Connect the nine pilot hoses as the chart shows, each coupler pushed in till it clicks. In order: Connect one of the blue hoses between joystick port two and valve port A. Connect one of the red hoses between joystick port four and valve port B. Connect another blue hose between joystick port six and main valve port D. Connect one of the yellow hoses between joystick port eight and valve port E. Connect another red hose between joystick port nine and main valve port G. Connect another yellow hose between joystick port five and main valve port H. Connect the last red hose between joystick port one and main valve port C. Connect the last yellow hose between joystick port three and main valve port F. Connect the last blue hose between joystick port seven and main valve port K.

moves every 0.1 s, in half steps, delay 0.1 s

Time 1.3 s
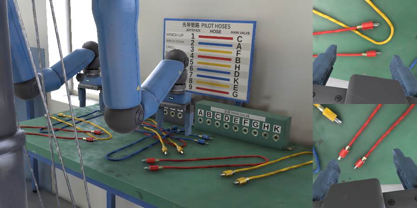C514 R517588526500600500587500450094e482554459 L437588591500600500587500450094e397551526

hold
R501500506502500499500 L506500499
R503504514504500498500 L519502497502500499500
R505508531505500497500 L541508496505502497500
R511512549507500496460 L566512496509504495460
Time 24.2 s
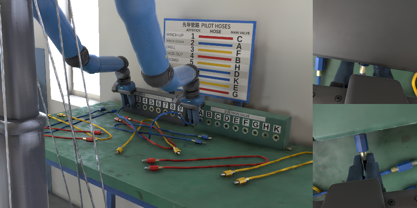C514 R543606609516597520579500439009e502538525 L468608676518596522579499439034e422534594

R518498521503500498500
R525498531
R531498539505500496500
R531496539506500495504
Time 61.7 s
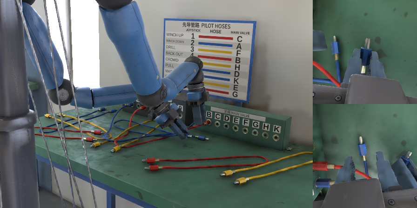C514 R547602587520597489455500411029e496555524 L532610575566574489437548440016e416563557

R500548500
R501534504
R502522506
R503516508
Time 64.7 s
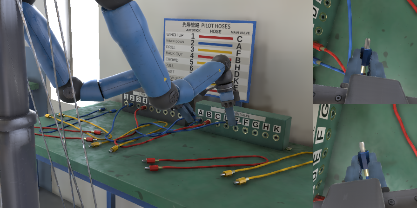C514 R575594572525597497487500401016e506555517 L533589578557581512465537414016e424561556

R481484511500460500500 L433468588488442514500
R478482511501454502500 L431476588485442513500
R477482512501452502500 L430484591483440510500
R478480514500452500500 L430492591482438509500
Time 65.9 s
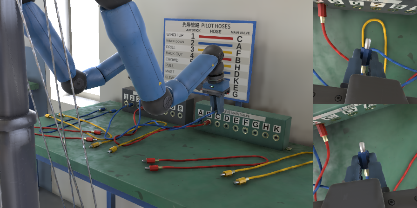C514 R562585581517597519575500433016e502558514 L493585633517596522574502433016e423557575

R518560529 L517564537
R521566529500498500500 L522566531
R522564526 L522560526
R518550521 L517544520
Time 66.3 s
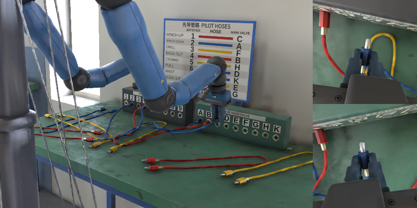C514 R566599588515597520580501439016e505555518 L495600643516596521579500439016e426554580

R512534516 L511528512
R506516508 L504514505
R500504500
R499500498 L499498498500500500500
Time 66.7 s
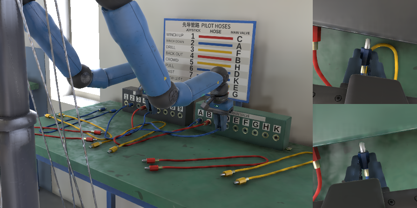C514 R568606591515597520579501439016e506554519 L497606646517596521579500439016e427553582

hold
hold
hold
L500500500
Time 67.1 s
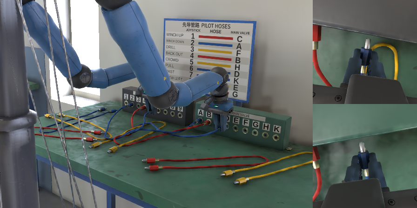C514 R568606590515597520579501439016e506554519 L497606646517596521579500439016e427552582

hold
hold
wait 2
L500500500502500499500
R501498502 L501500502
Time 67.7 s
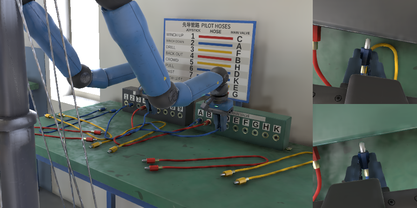C514 R568606590515597520579501439016e506554519 L497606646517596521579500439016e427553581

R504498505 L505502504503500498500
R508498507 L506502505505502496500
R509498508 L506502508
R507498510 L507500510
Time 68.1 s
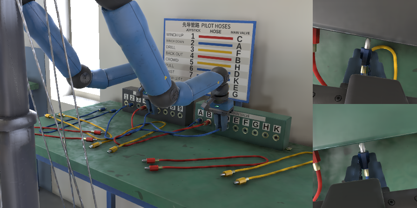C514 R569606592515597520579501439016e507553521 L498607646518595523579500439016e427553581

R507500510 L508498511
R507500510 L508498511
R507498510 L510498510502500499500
R507498510 L509498508
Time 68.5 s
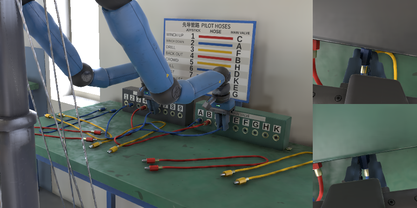C514 R571606593515597520579500439016e509551523 L500607648518596523579500439016e428551583

R507498510 L510498510
hold
hold
R508500511 L511498512
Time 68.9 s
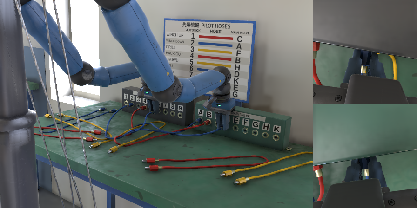C514 R571606594514597520579501439016e509550523 L500607649518596523579500439016e429550584

R512500516 L513500515
R517500523503500498500 L519500523
R520502527505500496500 L523500528505502496500
R524502529 L527502530
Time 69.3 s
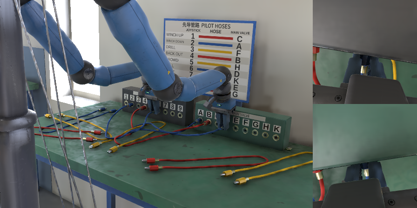C514 R572606595514597519579501439016e511548525 L501607650517596523579500439016e431548585

R529502536 L533502538
R531502539 L534502540
R532502541 L535502541
R525502534503500498500 L532502536504500495500
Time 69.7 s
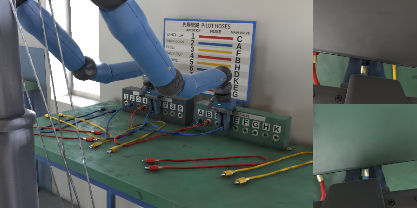C514 R573606596514597519579501439016e513546527 L501607651517596523579501439016e433545587

R524502529 L526502528502500496500
R515500521 L520500520
R509500513 L511500512
R502500503 L505500504
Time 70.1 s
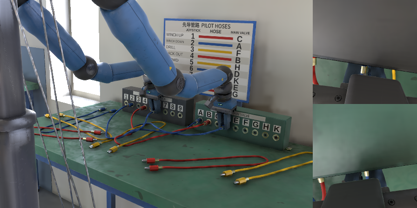C514 R573606596514597519579501439016e512548526 L501607651517596522579500439016e432547587

R498498497 L500498497
R498498497 L499498496
R498498497
L500498497503500498500
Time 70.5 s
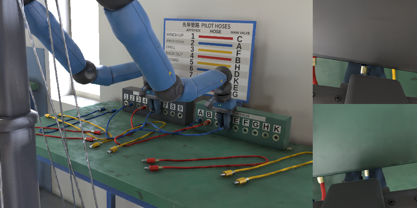C514 R573606596515597520579501439016e510550524 L501607651517596523579500439016e430549585

hold
hold
hold
R498498497500500500518 L499498496502500499518
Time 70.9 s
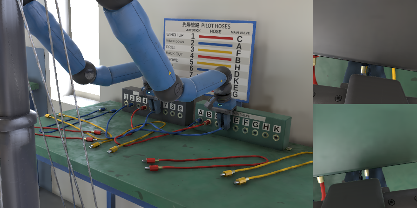C514 R573606596515597520579501439016e510550524 L501607651518596524579500439016e430549585

R499498498 L500498497
L502498499
hold
hold
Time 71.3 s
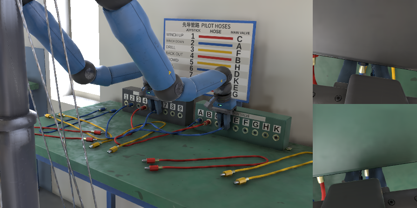C514 R573606596515597520579501439027e510549524 L502607651518595524579500439034e430549585

hold
hold
hold
hold
R499488498 L498488497
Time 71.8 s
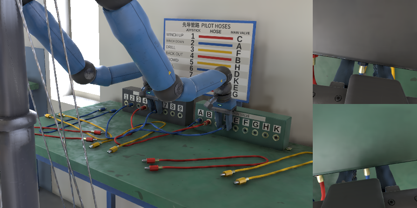C514 R572606596515597520579501439034e510549524 L502607651518595524579500439034e430549585

R496474495 L496474495
R494454492 L494454492
R491436487 L491436487500502500500
R489424485500504500500 L490424483500504500500
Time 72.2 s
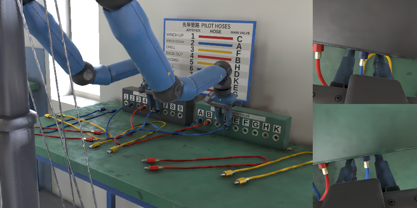C514 R571596594515597520579501439034e509550523 L500597649519595524579500439034e429550583

R489424481500512500500 L493422478498510501500
R492442476498526501500 L504438468498524501500
R495464474498540501526 L512460459498540501526
R496484471498554501500 L518480450498554504500
